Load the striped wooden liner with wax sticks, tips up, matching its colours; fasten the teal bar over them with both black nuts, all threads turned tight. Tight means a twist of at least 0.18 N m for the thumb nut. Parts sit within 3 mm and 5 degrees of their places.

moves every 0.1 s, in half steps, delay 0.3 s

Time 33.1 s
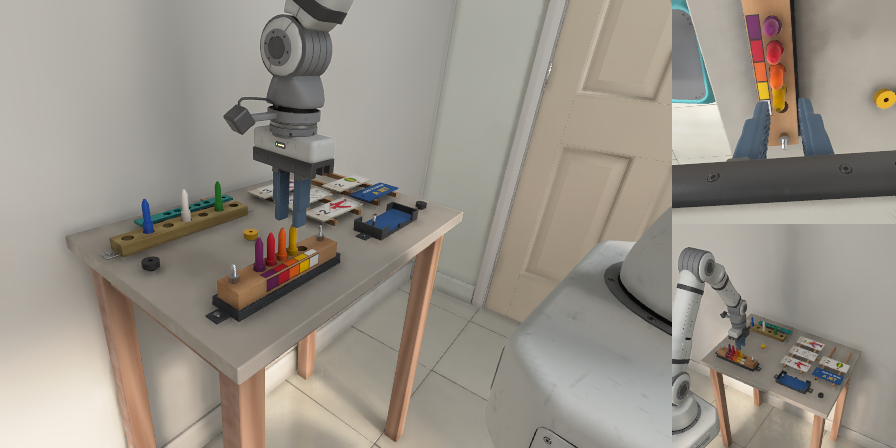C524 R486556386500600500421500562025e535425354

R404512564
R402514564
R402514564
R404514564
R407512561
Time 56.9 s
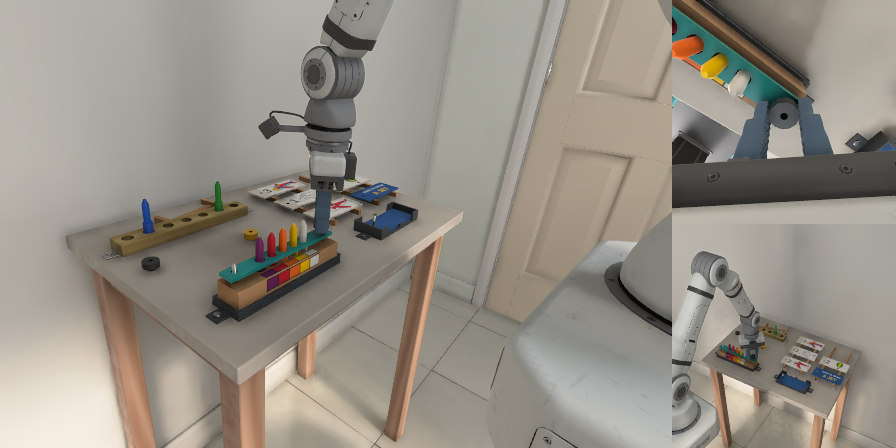C524 R500567397500600500514500599024e536429364

R502502498498628500500
R500502498498628500500
R500502498498628500500
R500502498498628502500
R500502498498628502500
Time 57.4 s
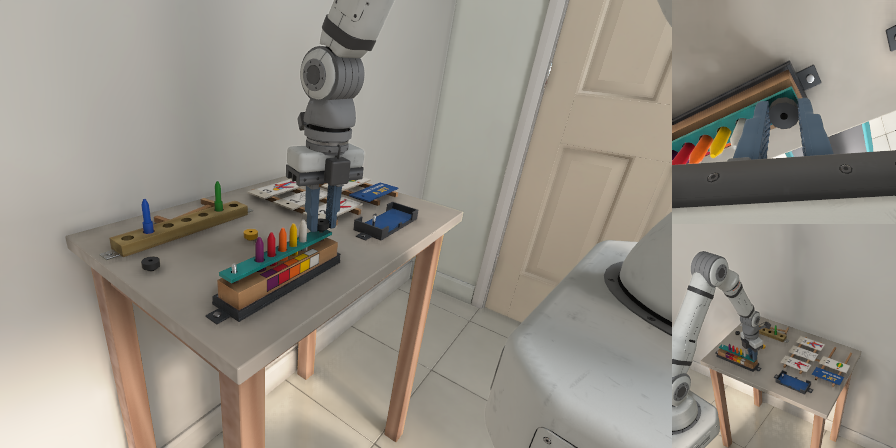C524 R500567397500600501595500530024e536429364

R500502500498630502500
R500502500498630502500
R500502500498628502500
R500502500498628502500
R500502500498628500500
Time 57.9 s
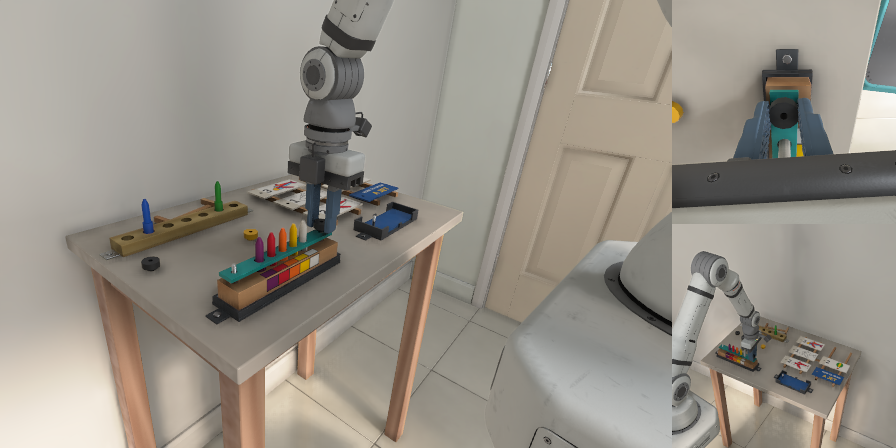C524 R500567397500600500569500427024e536429364

R500502500498628500500
R500502500498620500500
R500502500500580500500
R500502500500534500500
hold
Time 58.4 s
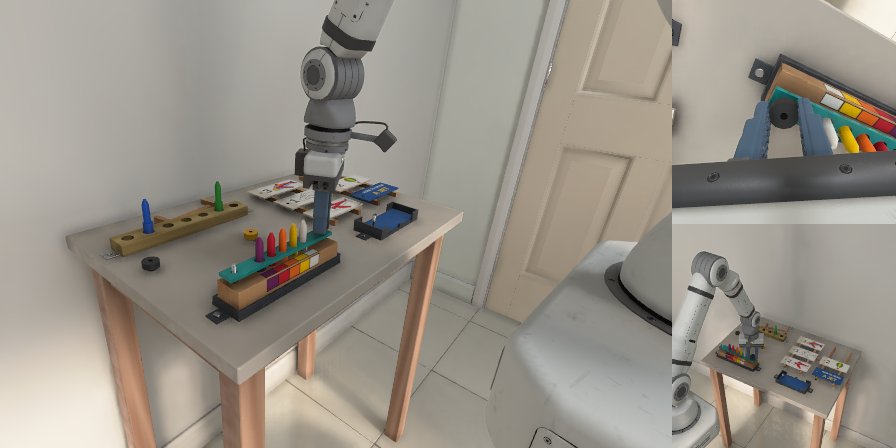C524 R500567396500600500466500406024e536429365

hold
R500500500500500500500
hold
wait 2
R500500500500500500511
hold
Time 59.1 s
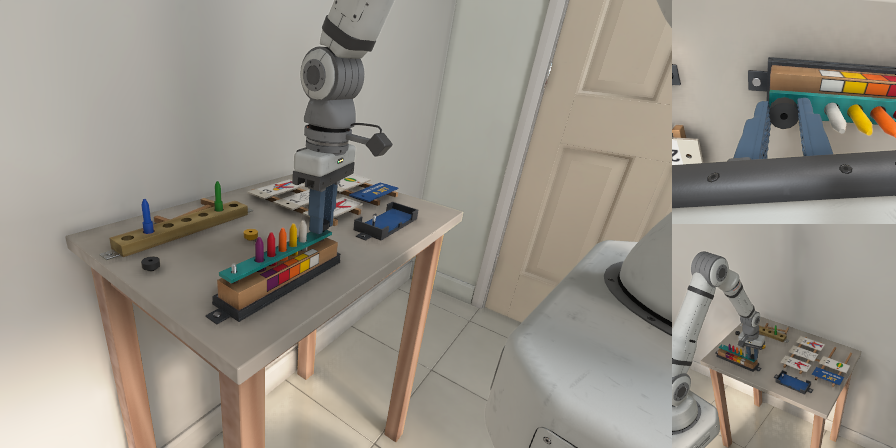C524 R500567396500600500452500412024e536429365

hold
hold
R500500500500496500500
R500500500500458500500
R500500500502412500500
R502500500502382500500
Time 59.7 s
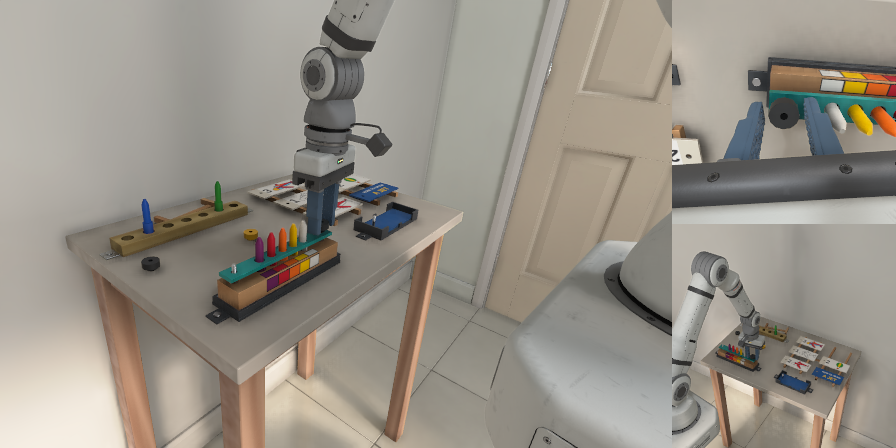C524 R500567397500600500452500412035e536429365

R502500500502374500500
R500500500500374500500
R500500500500374498500
R500500500502374498500
R500498500502374500500
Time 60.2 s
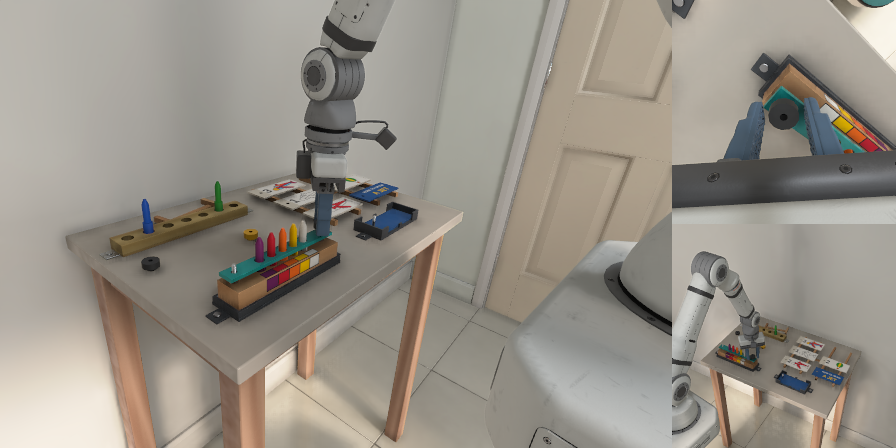C524 R500567397500600500543500410035e536429365

R500498500500374500500
R502500500500374500500
R500500500502374500500
R500500500502374500500
R500498500502374500500
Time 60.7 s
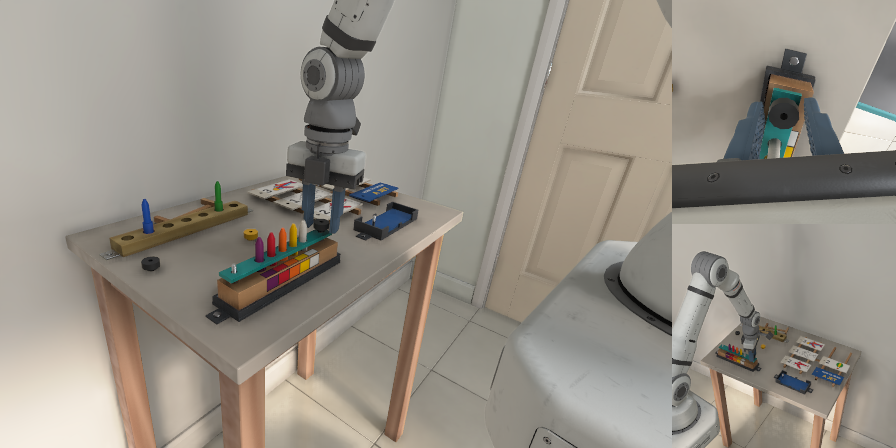C524 R500567397500600500599500486035e536429365

R500500500502374498500
R500500500502374498500
R500500500502374500500
R500498500500374500500
R502498500502374500500
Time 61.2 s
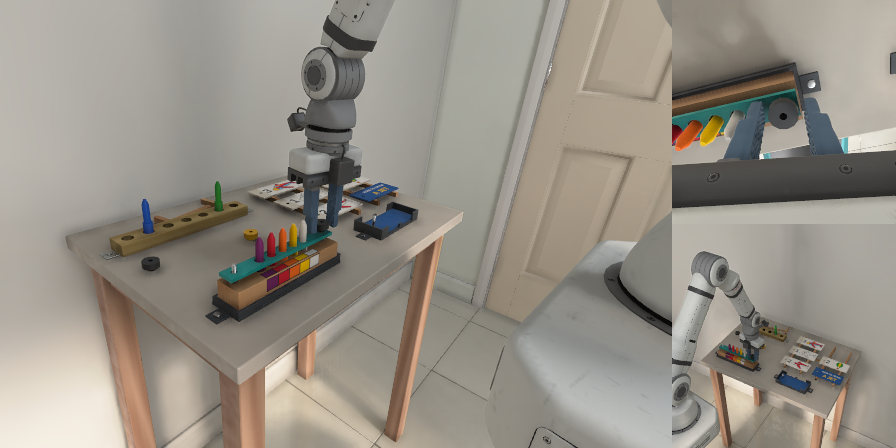C524 R500567397500600500557500582035e536429365

R500500500502372500500
R500500500502372500500
R500500500502374498500
R500500500502374498500
R500500500502374500500
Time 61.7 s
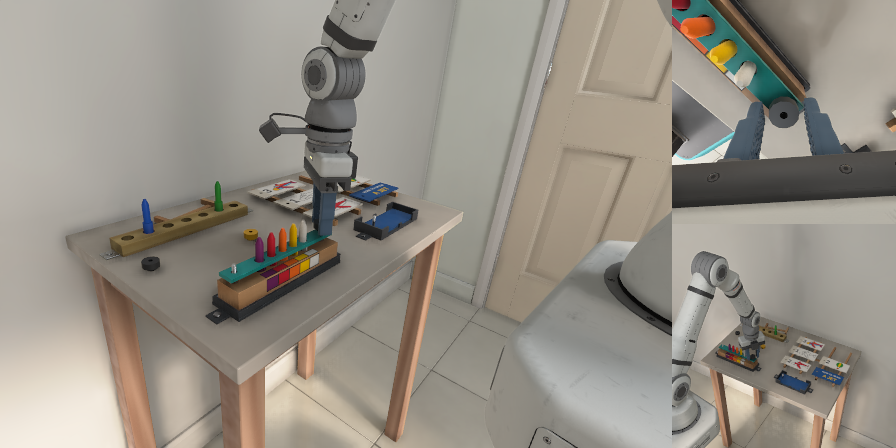C524 R500567397499600500443500582035e536429365

R500498500500374500500
R502498500502374500500
R500498500502376500486
R500500500502404500500
R500500500500440500500
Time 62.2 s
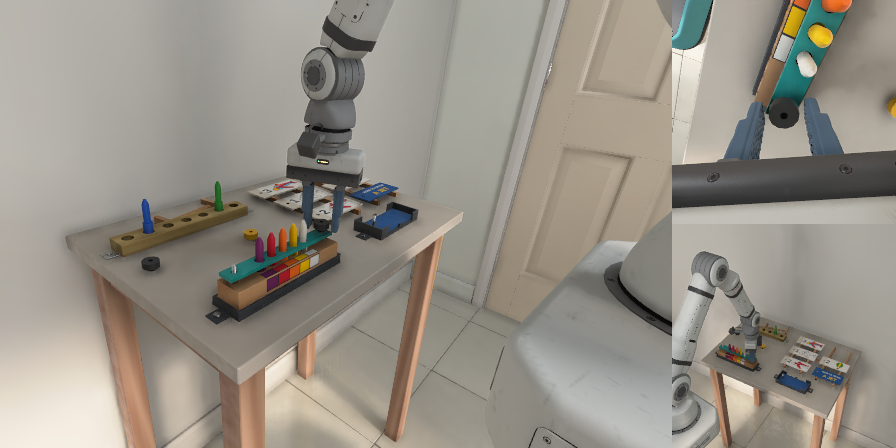C524 R500567397500600500400500497035e536429365

R500500500500474500500
R502500500500492500500
hold
hold
hold
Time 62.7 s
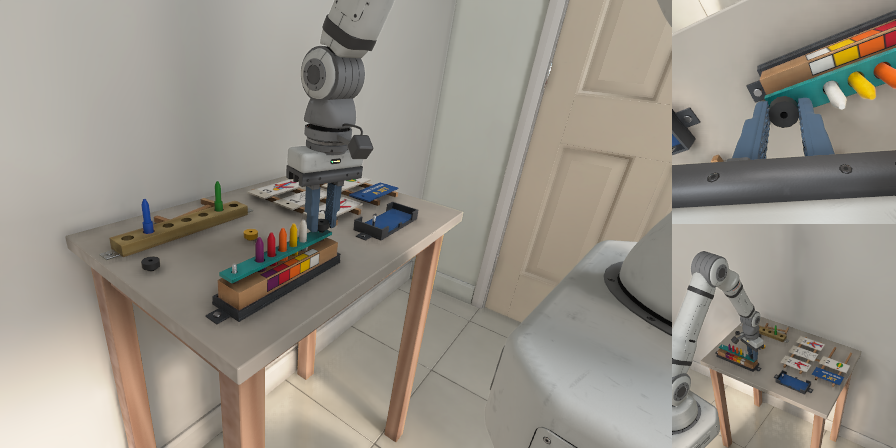C524 R500567397500600500419500441025e536429364

hold
hold
R502500500498550500500
R502500500498600500500
R502500500498626500500
R502500498498628500500
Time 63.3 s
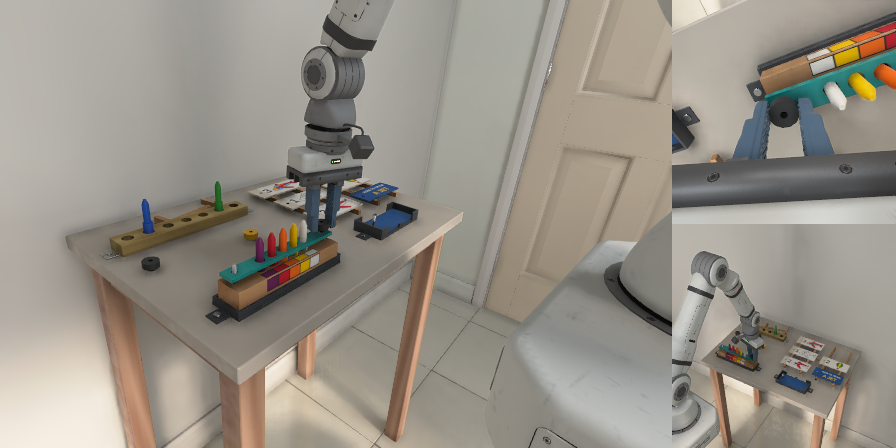C524 R500567397500600500413500450025e536428365

R502500498498628500500
R502500498498630500500
R500502498498630502500
R500502498498628502500
R500502500498628502500
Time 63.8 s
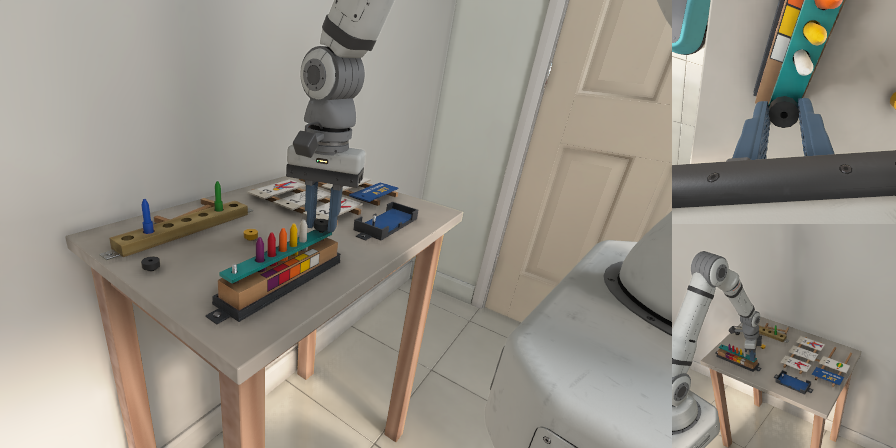C524 R500567397500600501411500546025e536428364

R500502500498628500500
R500502500498630502500
R500500500498630502500
R500500500498628502500
R500500500498628500500
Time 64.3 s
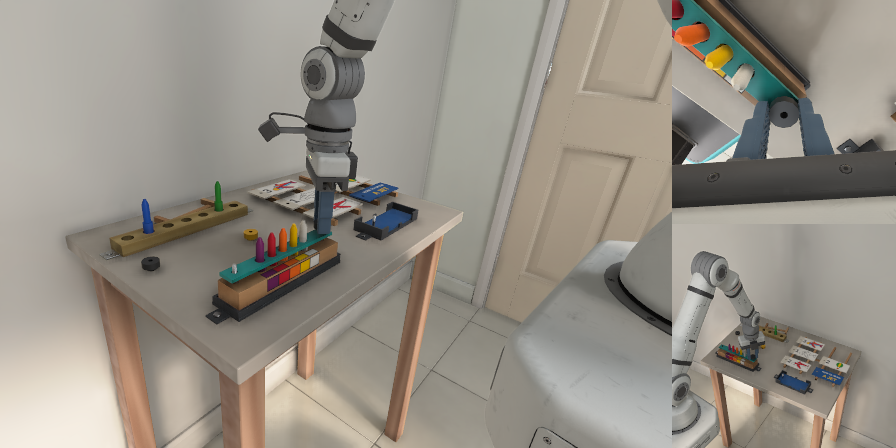C524 R500567397500600500502500600025e536429364

R500500500498628500500
R500502500498630502500
R500502500498630502500
R500502502498630502500
R500500502498628502500
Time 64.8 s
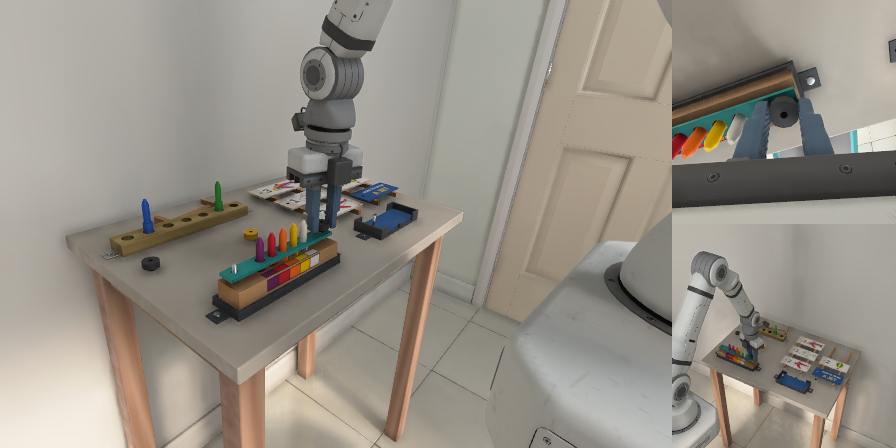C524 R500567396500600501595499530025e536429364

R502500502498628502500
R502502502498628502500
R502502502500630502500
R502502502500630500500
R502502500498628500500
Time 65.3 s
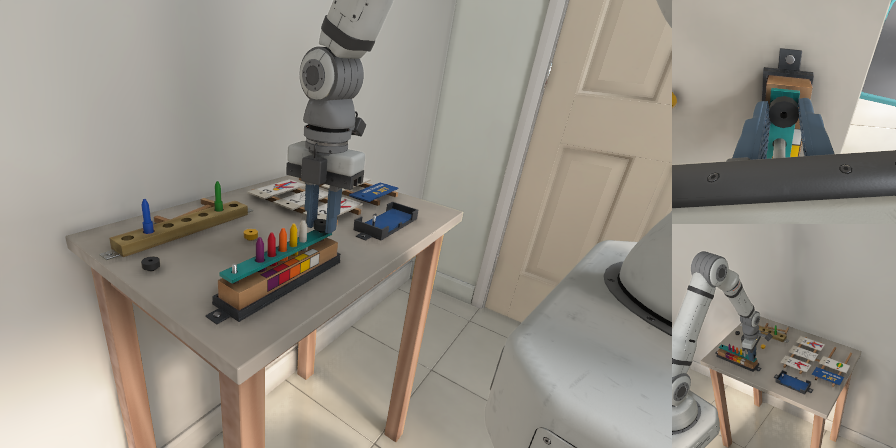C524 R500567396500600500576500436025e536429365

R502502500498628500500
R502502500500620500510
R502502500500580500500
hold
hold
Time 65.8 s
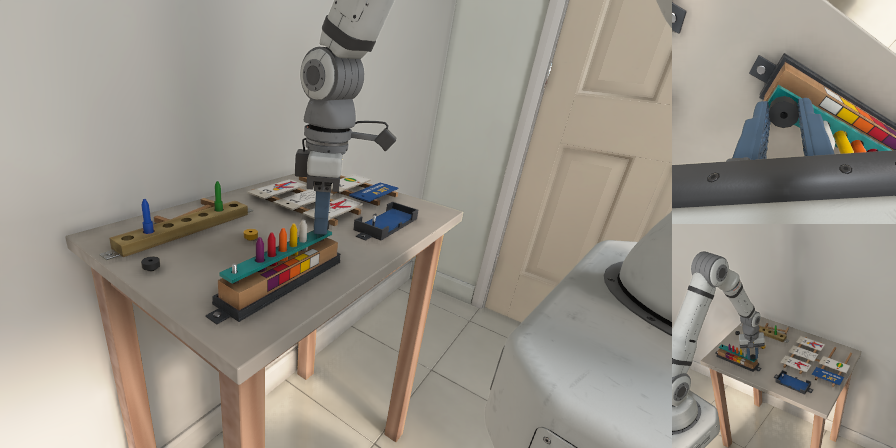C524 R500567397500600500466500406025e536429365

R500498500500500500500
R500498500
R500498500500492500500
R500500500500452500500
R500500500500406500500
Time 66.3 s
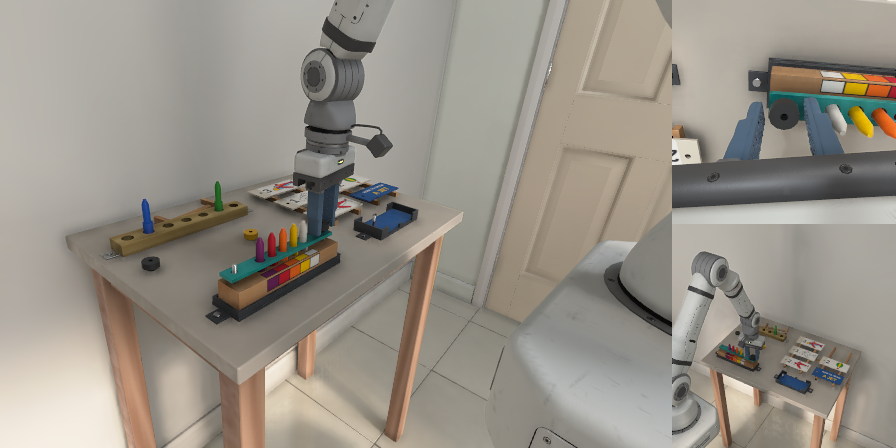C524 R500567397500600500453500412035e536429365

R500500500502380500500
R500500500502374500500
R502500500502374500500
R502500500500374498500
R500500500502374498500
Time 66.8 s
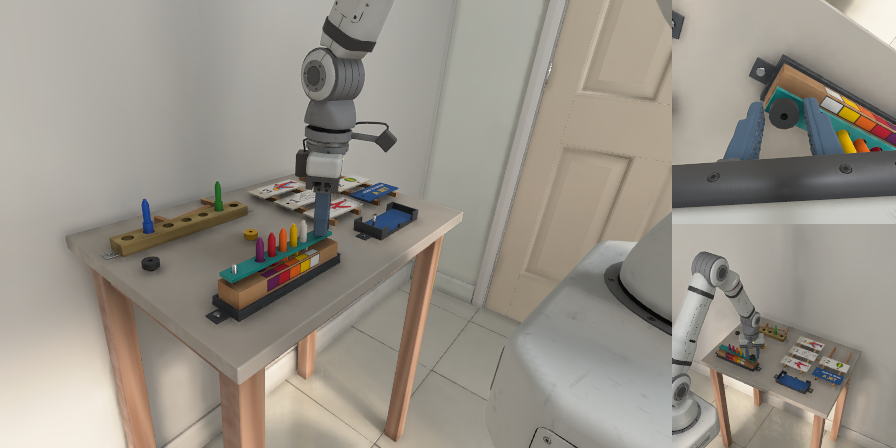C524 R500567397500600500515500401035e536429365

R500500500502374500500
R500498500500374500500
R500498500500374500500
R500500500502374500500
R500500500502374500500
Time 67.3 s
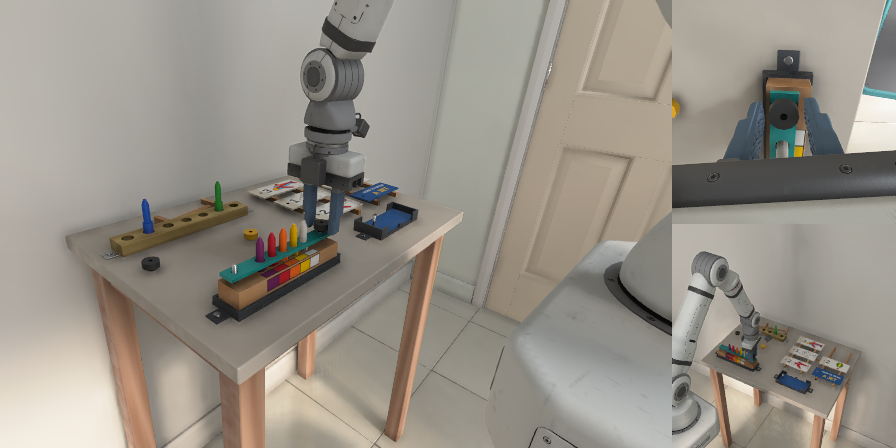C524 R500567397500600501595500469035e536429365

R500500500502374498500
R500500500502374498500
R500500498502374500500
R500498500500374500500
R502498500502374500500
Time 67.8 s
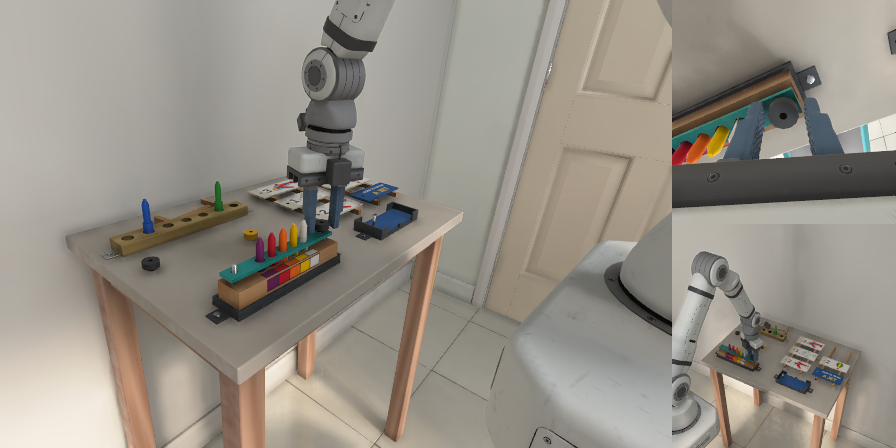C524 R500567397500600500571500570035e536429365

R500500500502374498500
R500500500502374498500
R500500500502374500500
R500500500500374500500
R502500500502374500500
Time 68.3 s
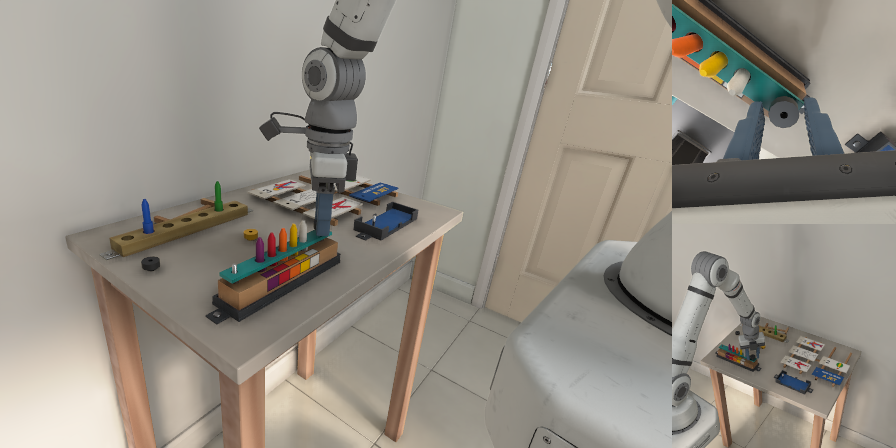C524 R500567396500600500470500595035e536429365

R500500500502374500500
R500500500502374500500
R500498500502374498500
R500500500502380498486
R500500500500410500500
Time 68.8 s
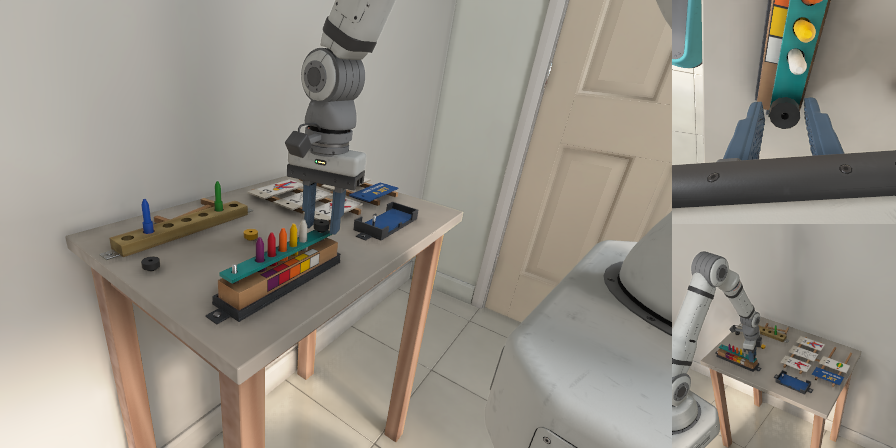C524 R500567397500600500401500516035e536429365

R500500500500446500500
R500500500500478500500
hold
R502498500500500500500
hold
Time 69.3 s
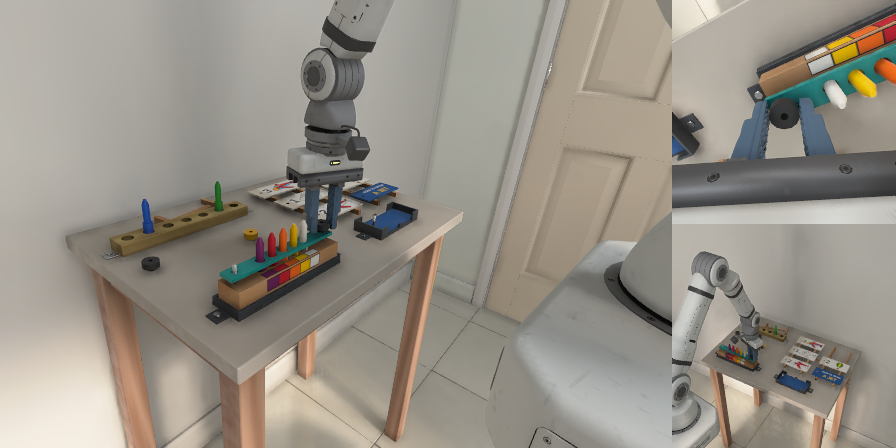C524 R500567397500600500418500442025e536429365

hold
hold
hold
R502500500500508500500
R502500500500550500500
R502500500498596500500
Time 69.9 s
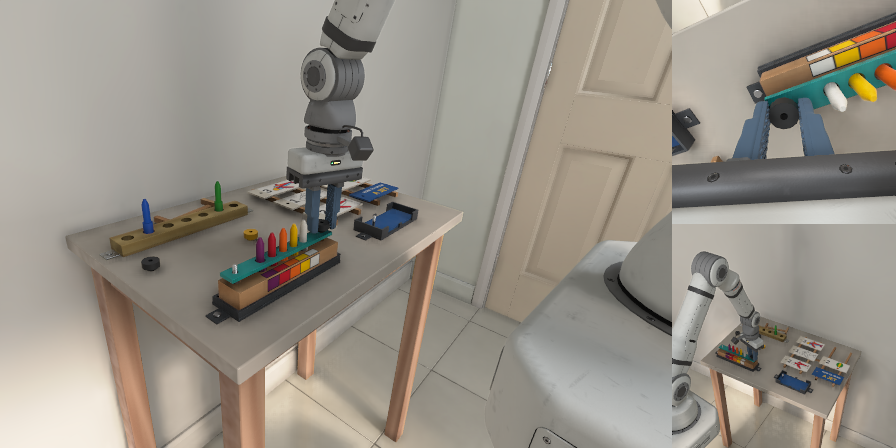C524 R500567397500600500419500442025e536429365

R502500500498622500500
R502500500498628500500
R502500500498630500500
R500500500498630502500
R500500500498628502500
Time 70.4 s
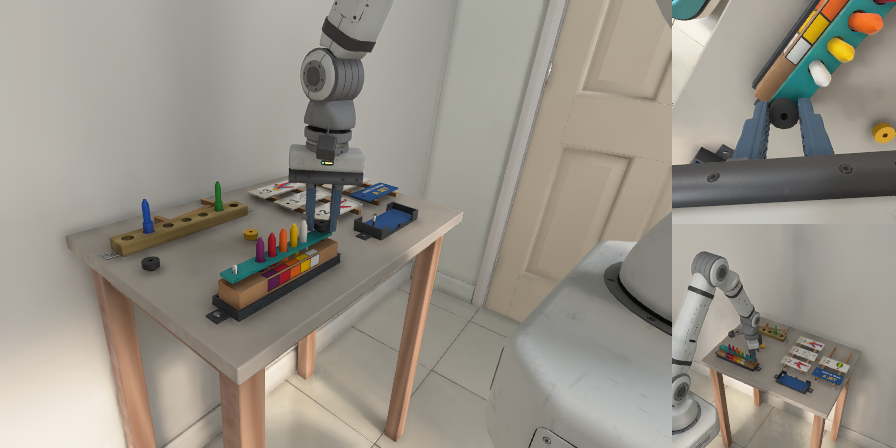C524 R500567397500600500401500514025e536429365

R500500500498628500500
R500500500498628500500
R502500500498628500500
R502500500498628500500
R502500500498630500500
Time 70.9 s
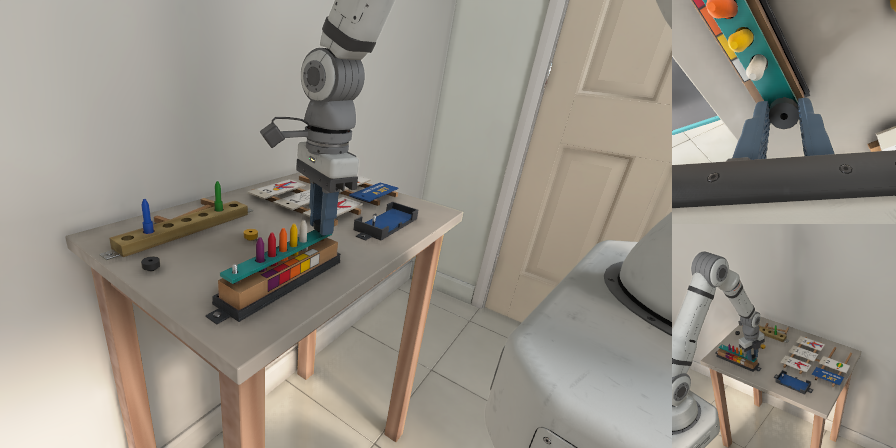C524 R500567397500600500470500595025e536429365

R502500500498630500500
R502500500498628502500
R502500500498628502500
R502500500498628502500
R502500500498628500500
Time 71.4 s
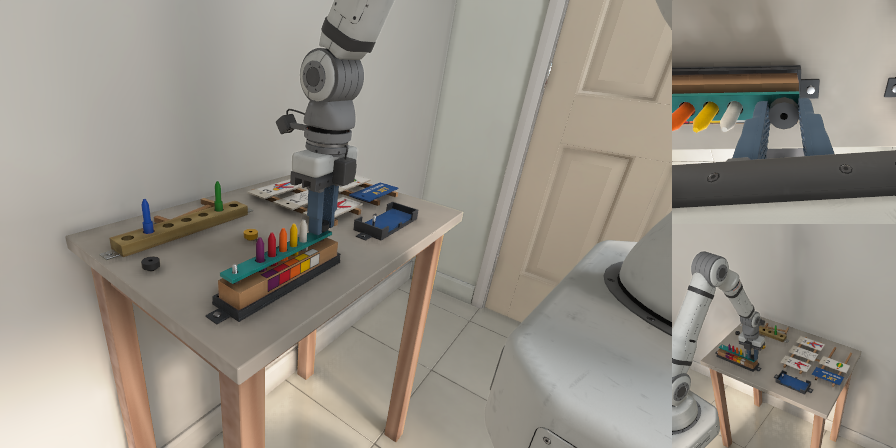C524 R500567397500600501573499569025e536429365

R500500500498628502500
R500500500498628502500
R500500500498630502500
R500500500498630502500
R500500500498628502500
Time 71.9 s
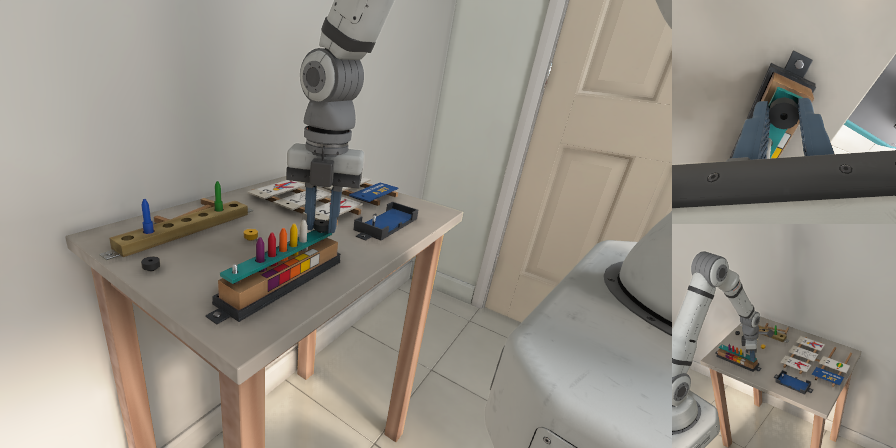C524 R500567397500600501594500465025e536429365

R502500500498628502500
R502500500498628500500
R502500500498628500500
R502500500498620500510
R502500500498580500500
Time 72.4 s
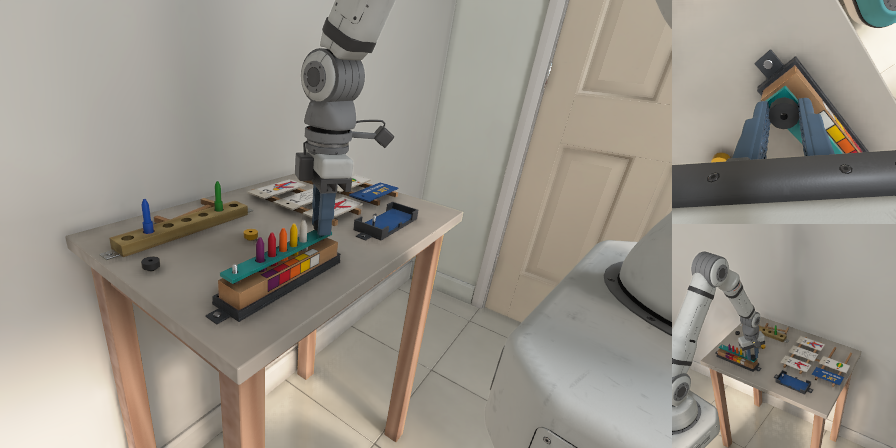C524 R500567397500600500509500400025e536429365

hold
R500500500500506500500
R500500500500492500500
R500498500502450500500
R500498500502404500500
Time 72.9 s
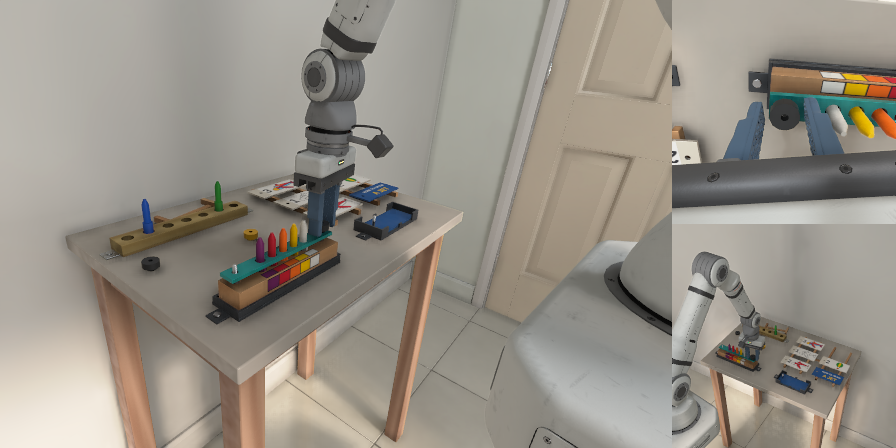C524 R500567397500600500453500412035e536429365

R500500498502380500500
R500500500500376500500
R500500500500374498500
R500500500502374500500
R500500500502374500500
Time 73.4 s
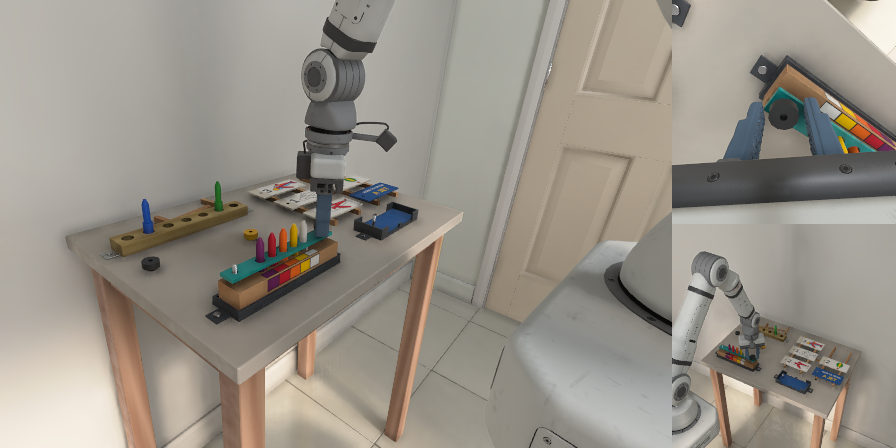C524 R500567396500600500526500403035e536429365

R500498500502374500500
R500498500502372498500
R500500500502374498500
R500500500500374500500
R500500500500374500500
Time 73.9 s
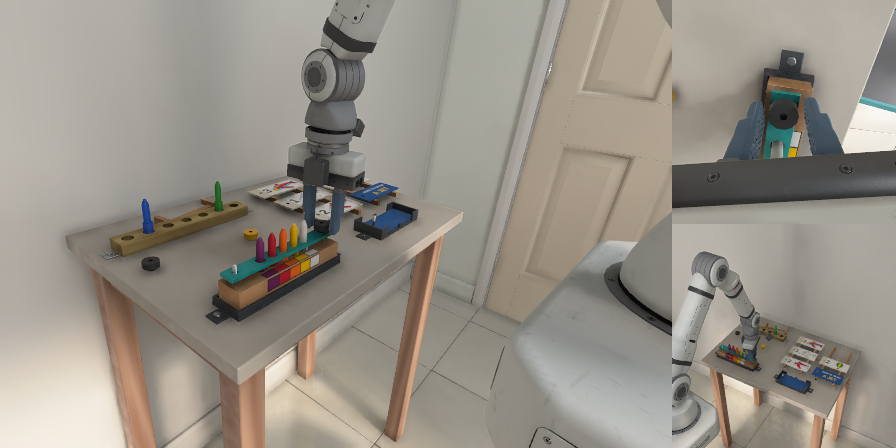C524 R500567397500600501598500480035e536429365

R500500500502374500500
R500500500502374498500
R500500500502374498500
R500500500502374500500
R502500500500374500500
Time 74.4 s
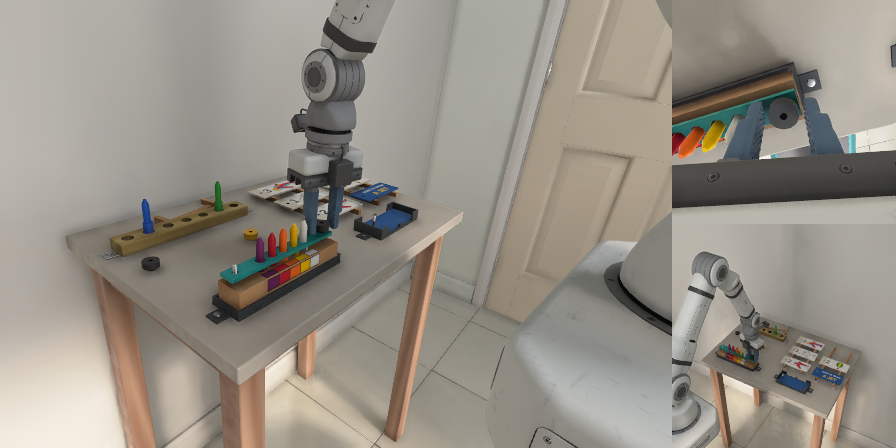C524 R500567397500600500563500578035e536429365

R502498500500374500500
R500498500502374500500
R500500500502374500500
R500500498502374498500
R500500500502374500500
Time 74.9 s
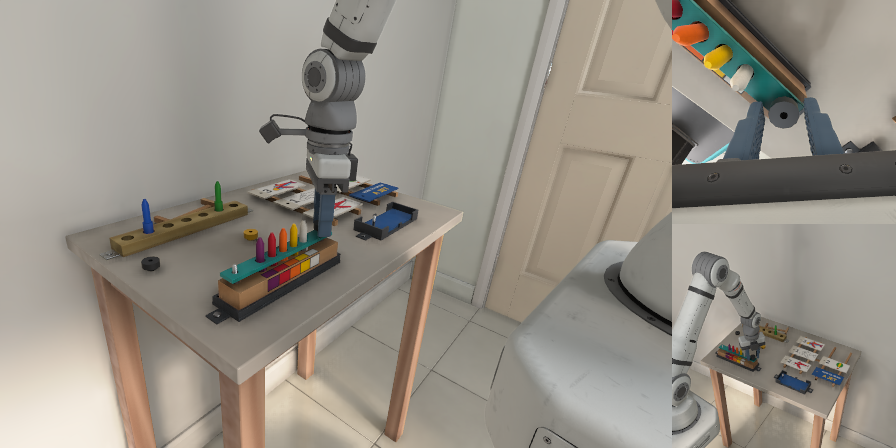C524 R500567397499600500459500591035e536429365

R500498500502374500500
R502500500502374500500
R500500500502374500500
R500500500500380500486
R500498500500410500500
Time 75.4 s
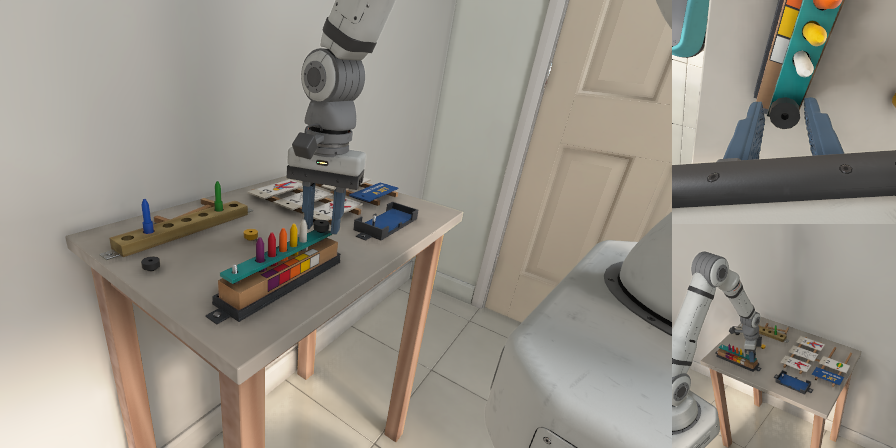C524 R500567396500600500400500493035e536429365

R500500500500446500500
R502500500502478500500
hold
R502500500500500500500
hold
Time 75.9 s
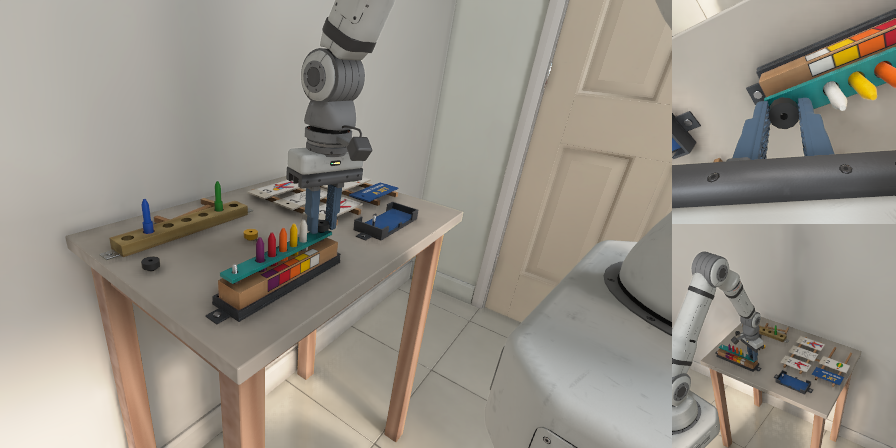C524 R500567397500600500419500441025e536429365

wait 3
R502500500500550500500
R502500500498600500500
R502500500498628500500
R502500500498630500500
R502500500498630500500
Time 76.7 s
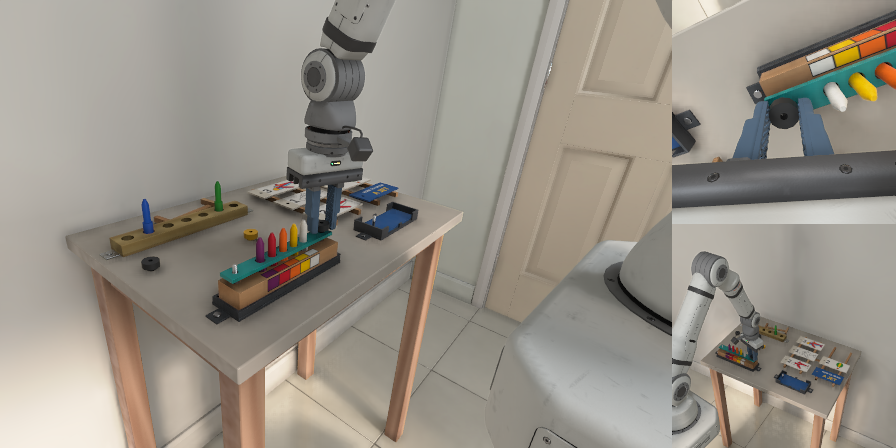C524 R500567397500600501409500459025e536429365

R502500500498630500500
R502500500498630500500
R502500500498630500500
R502500500498630500500
R502500500498630500500
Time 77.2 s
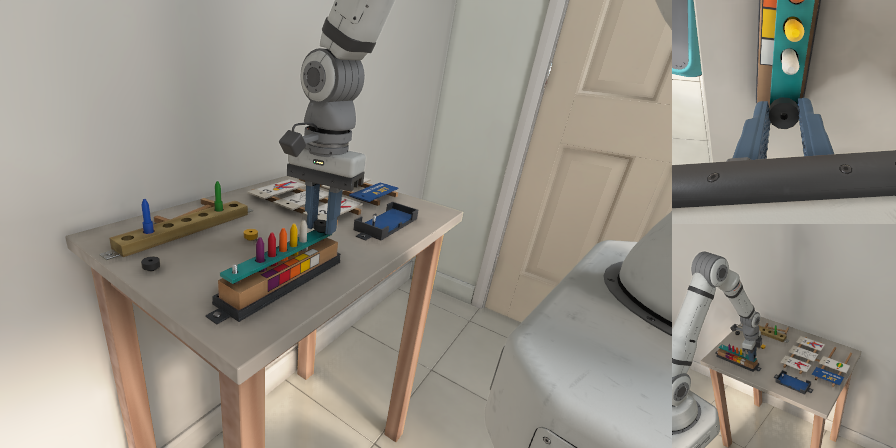C524 R500567397500600500424500564025e536429365

R502500500498630500500
R502500500498628500500
R502500500498628502500
R502500500498630502500
R502500500498630502500
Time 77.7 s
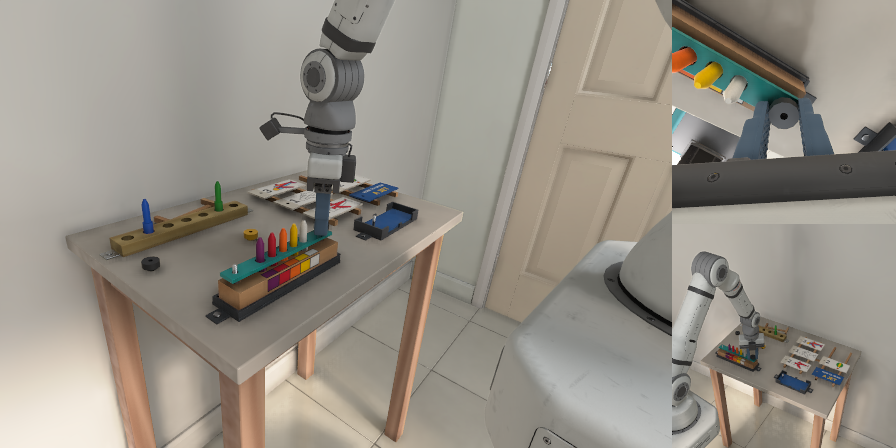C524 R500567397500600501525499597025e536429365

R502500500498630500500
R500500500498630500500
R500500500498630502500
R500500500498628502500
R502500500498628502500
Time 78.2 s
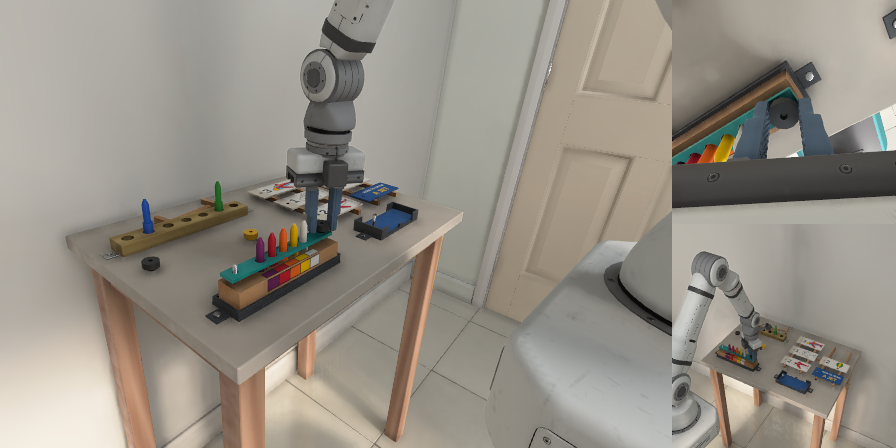C524 R500567397500600501598500519025e536429365

R500502500498628502500
R500502500498630502500
R500502500498630500500
R502500500498628500500
R502500500500628500500
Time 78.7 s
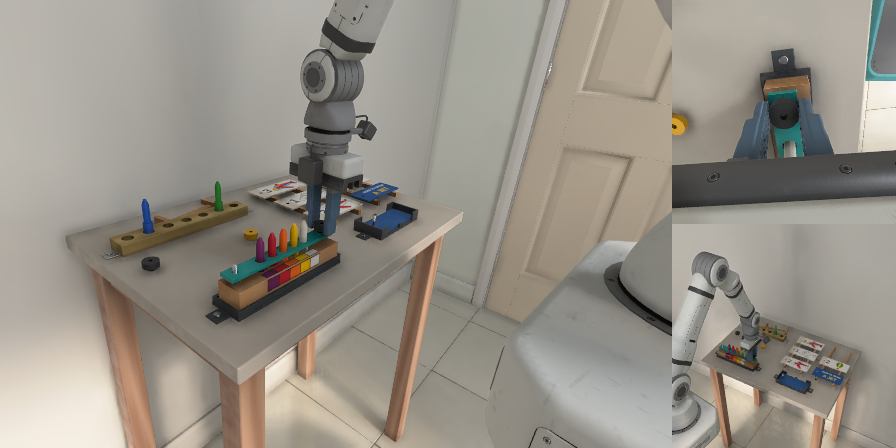C524 R500567397500600500560500420025e536429365

R502500500498620500511
R502500500498580500500
hold
R500500500500506500500
R500500500500492500500
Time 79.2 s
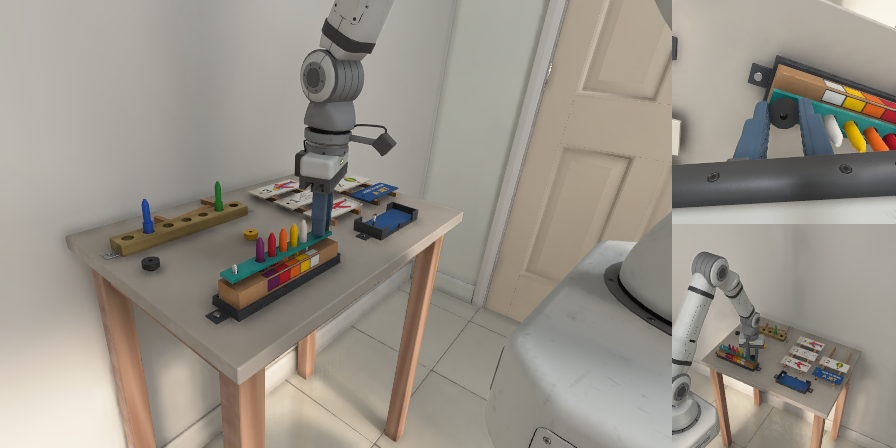C524 R500568397500600500458500409025e536429365

R500500500502450500500
R500500500502406500500
R500500500502380500500
R500500500500376500500
R500500500500376500500
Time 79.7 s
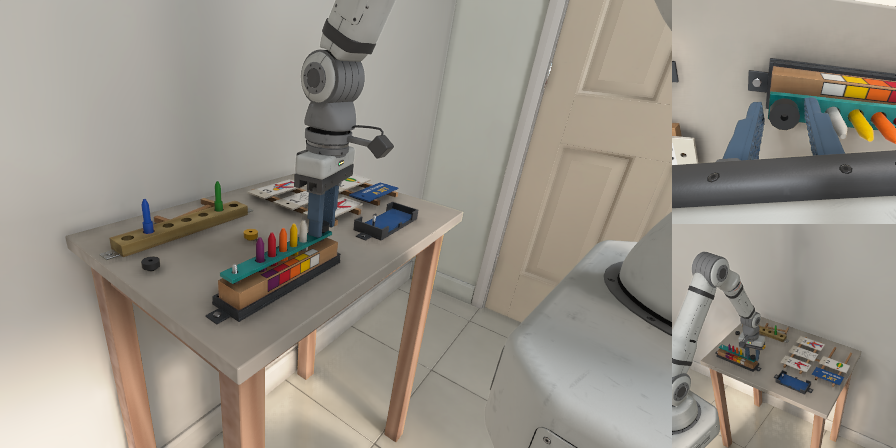C524 R500568397500600500482500402035e536429365

R500498500502376500500
R500498500502374500500
R500500500502374498500
R500500500502376498500
R500500500502376500500
